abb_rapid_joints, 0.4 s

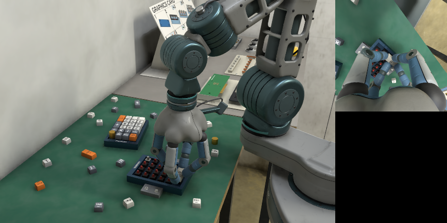R joints 45 -71 -13 140 0 53 -43, 380 -15 48, 0 0 -100, 35 94 0, 30, tips 0 -24 157, 16 0 154, 0 25 158, -15 0 154. Torso joints 527. Base. Camera 405 638 530, 0 -89 -46, -100 -1 1
MoveAbsJ [44.9,-71.4,-13.2,139.9,-0.2,53.1,-42.9], vmax, fine, tool0;
g_MoveTo 30.0;
Set_thumb [0.0,-24.4,157.2];
Set_index [15.9,0.0,154.0];
Set_middle [0.0,24.7,157.5];
Set_ring [-14.7,0.0,153.9];
Set_torso [526.9];
Set_base [0.0,0.0,0.0];

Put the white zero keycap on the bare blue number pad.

MoveAbsJ [44.7,-71.2,-12.6,140.1,-0.2,52.4,-42.7], vmax, fine, tool0;
g_MoveTo 31.6;
Set_thumb [0.0,-26.5,157.2];
Set_index [17.9,0.0,153.9];
Set_middle [0.0,26.8,157.6];
Set_ring [-16.9,0.0,153.9];
Set_base [0.2,0.0,0.0];
